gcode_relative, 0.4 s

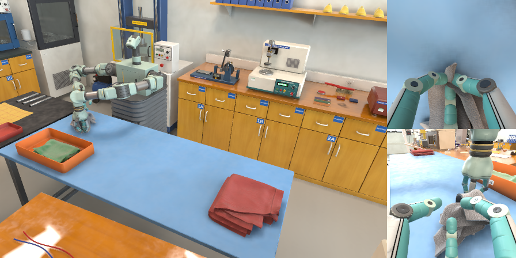R 398 -170 113, 50 84 -18, 70 -52 -49, 34, tips 0 -26 147, 21 12 147, -21 13 147. L 551 -69 16, 0 0 -100, 91 -41 0, 7, tips 0 7 146, 10 -9 146, -10 -8 146. Base. Camera 1616 1232 940, -79 -36 -50, -45 89 5

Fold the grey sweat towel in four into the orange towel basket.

T1 G91 G1 X40.3 Y5.5 Z-7.7 A0.3 B-0.3 C-3.9 S35.3
T2 G91 G1 X0.0 Y0.0 Z0.0 A0.0 B0.0 C0.0 S37.2
